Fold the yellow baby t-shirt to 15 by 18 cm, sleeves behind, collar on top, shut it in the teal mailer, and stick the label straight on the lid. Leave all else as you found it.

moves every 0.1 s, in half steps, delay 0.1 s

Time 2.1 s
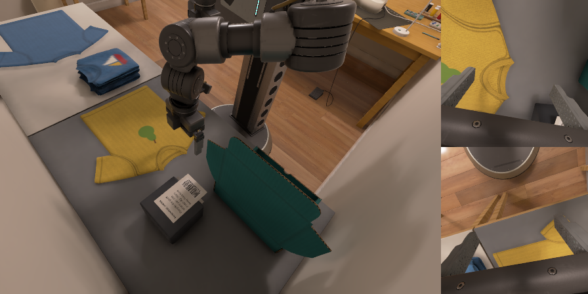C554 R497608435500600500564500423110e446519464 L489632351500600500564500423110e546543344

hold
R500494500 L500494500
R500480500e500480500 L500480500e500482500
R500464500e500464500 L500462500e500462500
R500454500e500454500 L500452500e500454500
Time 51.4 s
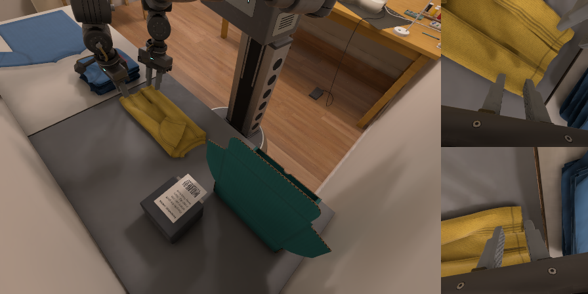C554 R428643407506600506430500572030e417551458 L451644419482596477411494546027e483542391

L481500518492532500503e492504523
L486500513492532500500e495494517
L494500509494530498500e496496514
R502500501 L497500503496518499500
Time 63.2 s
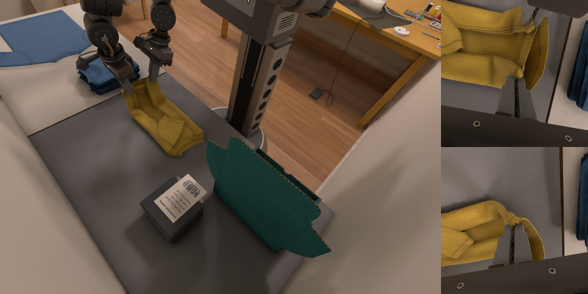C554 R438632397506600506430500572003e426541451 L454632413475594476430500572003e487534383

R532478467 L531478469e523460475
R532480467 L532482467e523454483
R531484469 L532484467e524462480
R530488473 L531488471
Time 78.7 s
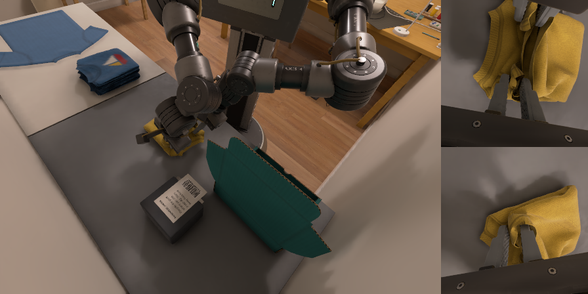C554 R476646357483593531435465567018e481556394 L493647373453588500435465568018e580568351

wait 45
R500500500498500499500 L500498500
R503500497497500497500 L503498497497500497500
R506498493493500494500 L508496492493500494500
R511494489492500492500 L513496489492500492500
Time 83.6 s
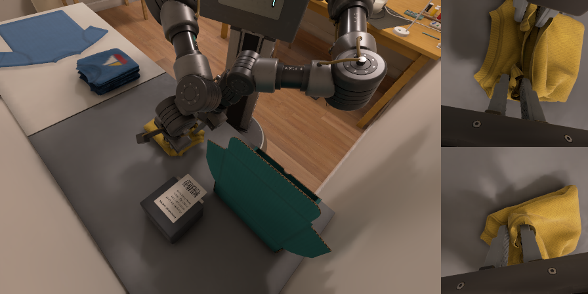C554 R476646357483594530434467568018e480555394 L493646373453588499435466568018e580567351

R515492483492500492500 L514494485492500492500
R519490482494500492500 L517492482492500492500
R517490482493500494503 L517490482492500492503
R514490485491500494500 L514488485492500492503
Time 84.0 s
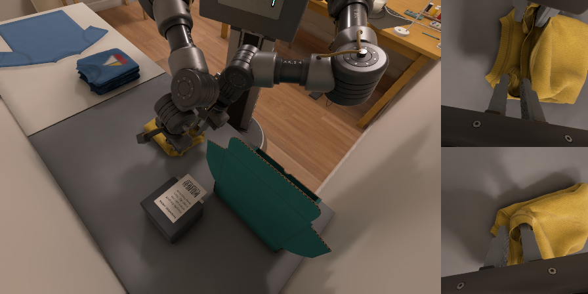C554 R479645354489596525433474569018e476553394 L496645370458591494433474570018e578564350

R509488490492500492500 L509486490494500492500
R503482495492500492500 L505482495493500494500
R503474497494500492500 L503476497491500494500
R505468497493500494500 L502468499494500492500
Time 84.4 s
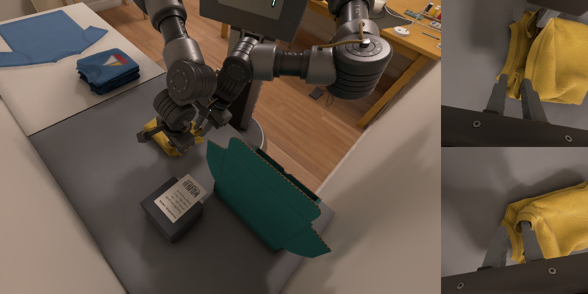C554 R481642352494598519431482570021e471549394 L498642367463592489432482571021e576559350

R505464497493500494503 L502464499494500492503e476456506
R501468498494500492500 L502470499493500494500
R500478500494500492500 L502478499493500494500
L502490499495500495500
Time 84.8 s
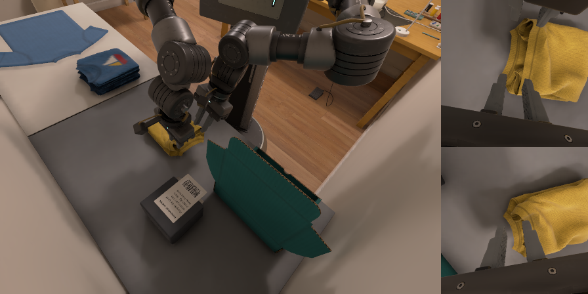C554 R482636351498599514431488571024e463543395 L499636367468593484431488572024e572551351

L500496500
hold
hold
R499500502498500501500 L504498499502486501503
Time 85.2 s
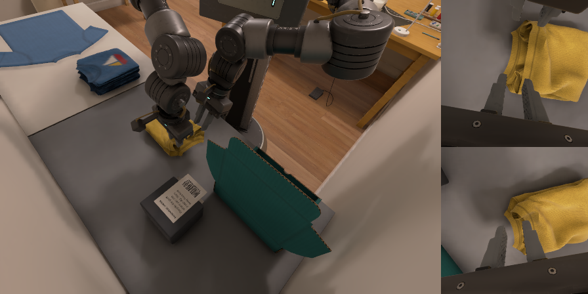C554 R482634351500599513431491571024e461542396 L499634367470594482431492572024e570549352

R497500503496500501503 L509496496504474499504
R494500507495500503500 L518494494505468497500
R493500511495500503505 L527490493503466497500
R493502517495500503500 L533488492503466497500e499470502
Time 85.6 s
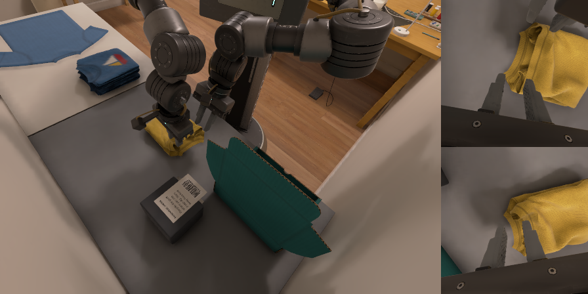C554 R481634351499599510431492572026e458541396 L501634366473594480421490560028e569549352

R491502518495500503500 L540486490502468499503e503454503
R488502522496500501500 L545484487505468497500e514448502
R487502524496500501503 L549482486505468497500e520448501
R486502527495500503500 L554480485505468497500e527458499
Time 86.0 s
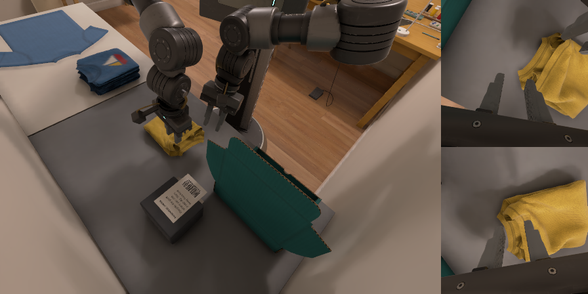C554 R480635355497600507431493572029e452540398 L509631364480595477408490539031e571540352

R486502529495500503500 L556480484505468497504e532472496
R485502531495500503500 L559482483503466497500e529464500
R485504531495500503503 L559482481503468497500e532456502
R483504533 L557482480505468497500
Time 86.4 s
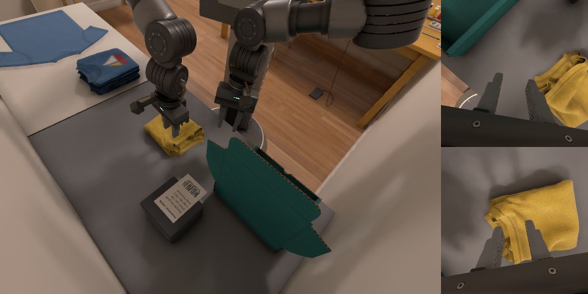C554 R477636361495600503431495572032e444538401 L521627360487596476402491515035e577532352

R483504533496500501500 L555484480505468497503
R483504533495500503500 L553488479505466497500
R483504533495500503503 L551490479505466497500
R483504533497500503500 L545492479505468497500
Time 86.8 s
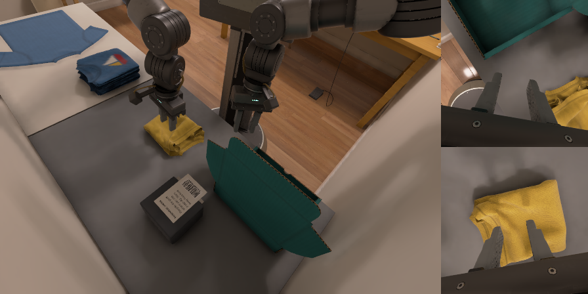C554 R473636368494600499431496572035e437538404 L533623355495597477401492491038e586528352

R483504533495500503500 L539494477503470497500
R483504531 L537502477503472497500e518486503
R486502529496500501504 L536508474502472499503e515480504
R486502527495500503500 L537514471502474499500e518494501
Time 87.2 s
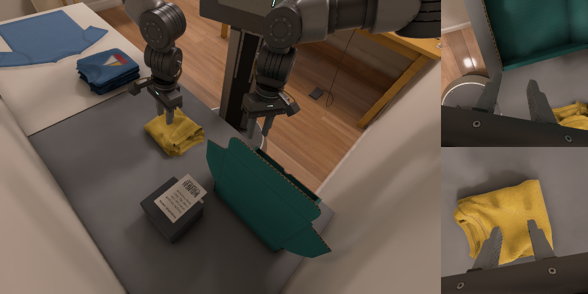C554 R470637375492600496431497572038e431538407 L542623351502598479405495468038e592526351

R487502525495500503500 L537520469502476499500
R488504522497500503500 L537526469504476499500
R490502520497498503503 L535526470502474499500
R491502518495500503500 L534526472503474497500
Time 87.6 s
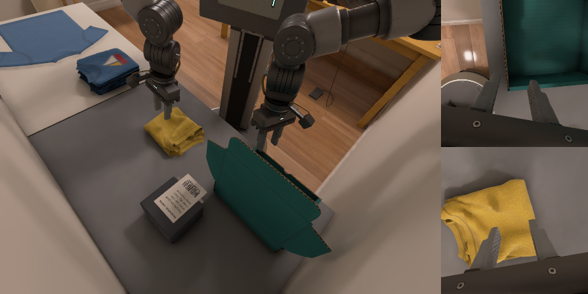C554 R467638380490599492431498572042e428538409 L549627344506598482413497451041e597527351

R493500512 L527522478503476497500
R494500509496500501500 L519516484502476499500
R497500505495498503500 L513512491502476499500
L507506496
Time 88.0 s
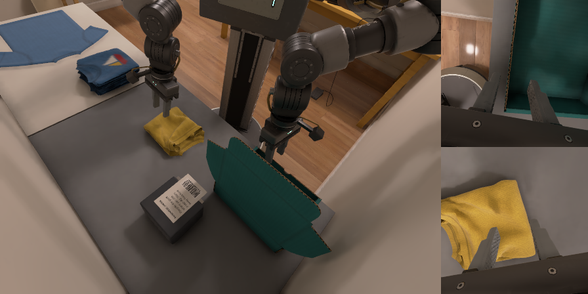C554 R465638383488599489431500572045e426538410 L555631339511598486424499436041e599532350

L502502499500494500500
hold
hold
R500504500 L500504500500502500496
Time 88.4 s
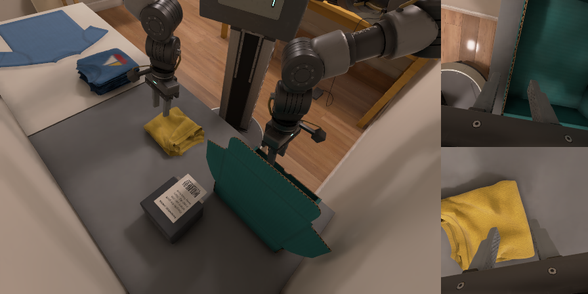C554 R465638384487598488431500572045e426538410 L556632338512599488428500430041e600533349

R500510500 L500512500500502500494
R498518501 L502520501
R498524501 L501528502500500500493
R498528501 L503534503
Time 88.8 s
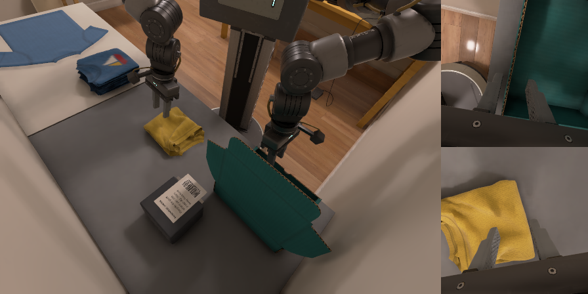C554 R465640384487598488431500572045e426539410 L556635338512599488428500431035e599534349

R500528500 L503534503e495520497
R499528502 L503534503e490518497
R500524500 L501530502498500499495
R498520501 L501524502
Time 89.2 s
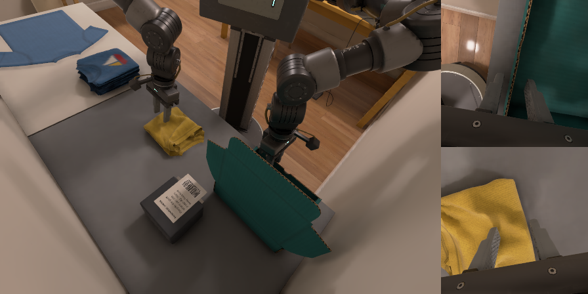C554 R465646384487598488431500572045e426544409 L557642339512599488428500431031e598539348

R498514501 L499516502
hold
hold
hold
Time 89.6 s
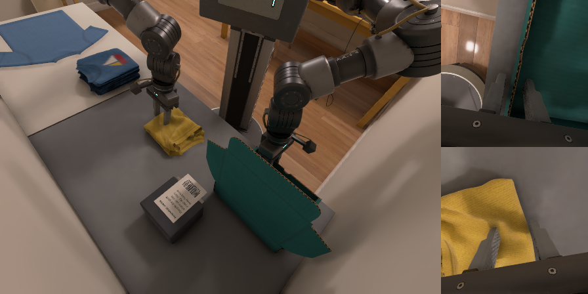C554 R464649384487598488431500572045e426547409 L557646339512598487428500431026e597542348

R500502500
R500504500
R500506500
R500506500
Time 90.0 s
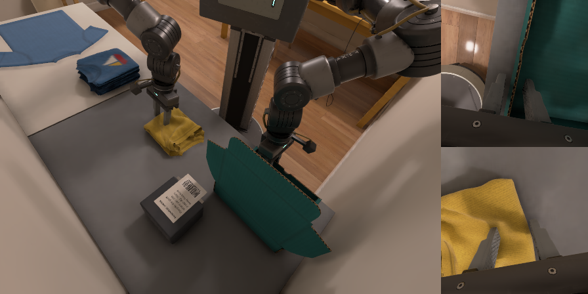C554 R464650384487598488431500572045e426547409 L557646339512598487428500431026e597542348

R500506500
R500504500
R499506498500502500496
R499506498
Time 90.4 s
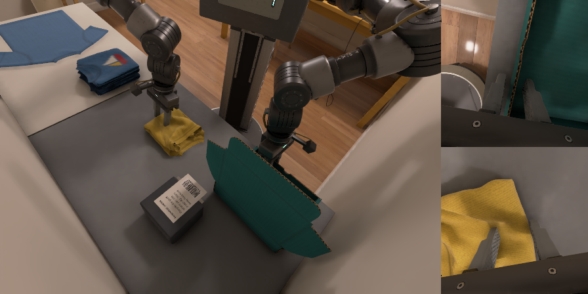C554 R464651384488598488431500572045e426548409 L557645339512598487428500431026e597541348

hold
hold
R498506501500500500494
L500500500
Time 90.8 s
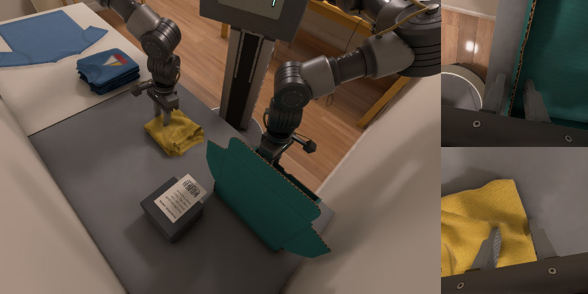C554 R464651383488598488431501572035e426548409 L557646339512598487428500431026e597541348

hold
hold
R498506501502500501495
hold
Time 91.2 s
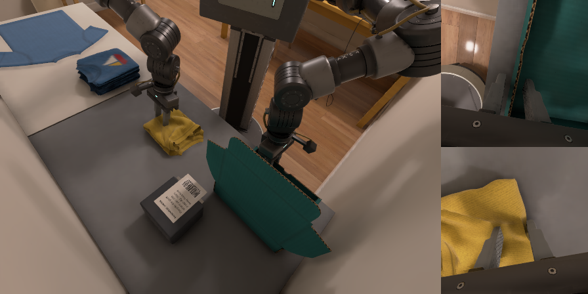C554 R464651383488598487431501572031e426548409 L557646339512598487428500431026e597542348

hold
hold
R498506501501500502494
hold
hold
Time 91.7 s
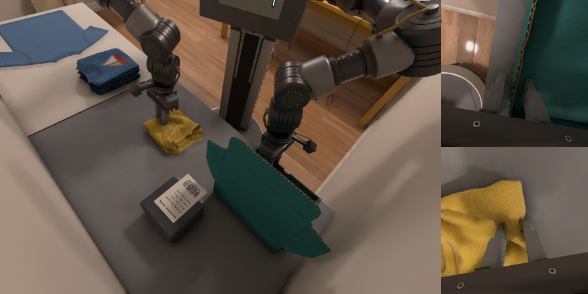C554 R464651383488598487431501572025e426548409 L557646339512598487428500431026e597542348

hold
R498506501500500500495
hold
hold
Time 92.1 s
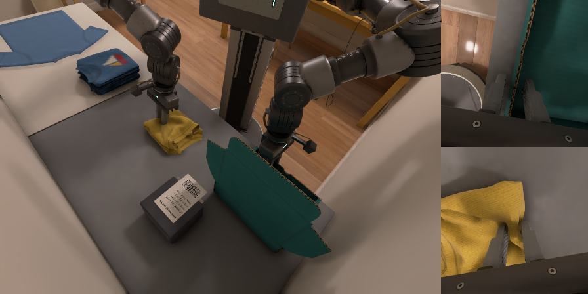C554 R464651383488598487431501572021e426548409 L557646339512598487428500431026e597542348

hold
R497506503502500501494
hold
hold
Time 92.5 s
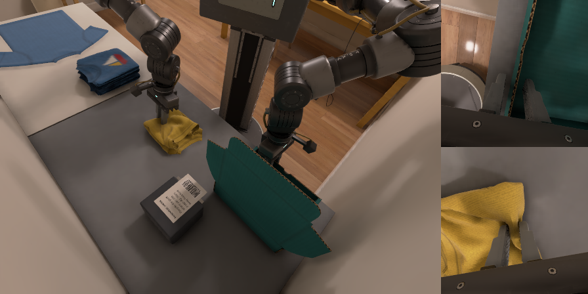C554 R464651383488598487431501572016e426548409 L557646339512598487428500431026e597542348

hold
R498506501501500502494
hold
hold
hold
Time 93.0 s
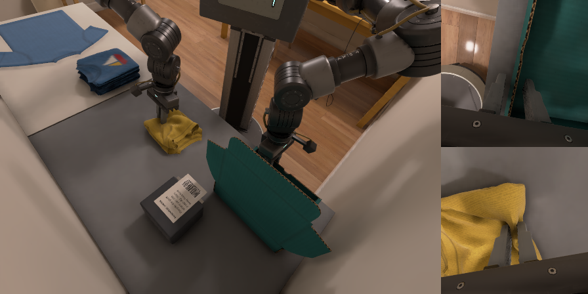C554 R464651383487598487431501572011e426548409 L557646339512598487428500431026e597542348

R498506501502500501497
hold
hold
R497506503500500500500
